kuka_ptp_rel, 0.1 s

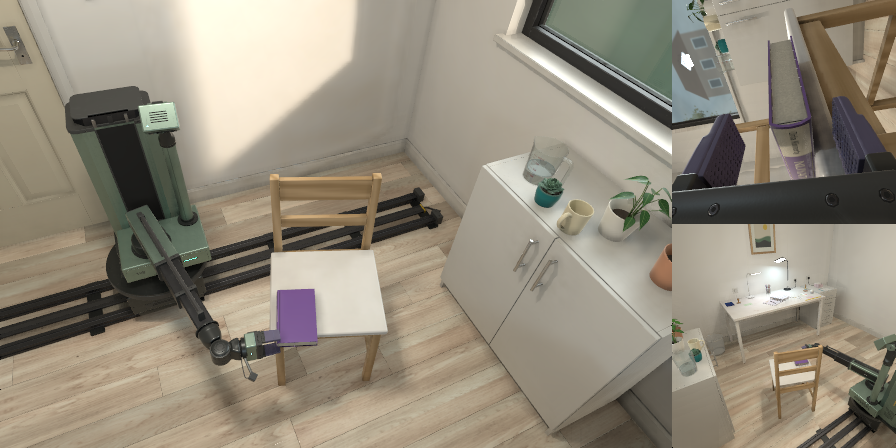R joints -13 140 135 88 -69 1, 733 333 477, 14 99 -4, 0 -4 -100, 75. Torso joints 14. Base. Camera 1471 149 1870, -61 31 -73, 40 92 6

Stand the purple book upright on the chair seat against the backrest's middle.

PTP_REL {A1 -0.67, A2 1.9, A3 2.0, A4 -0.01, A5 0.67, A6 0.03}
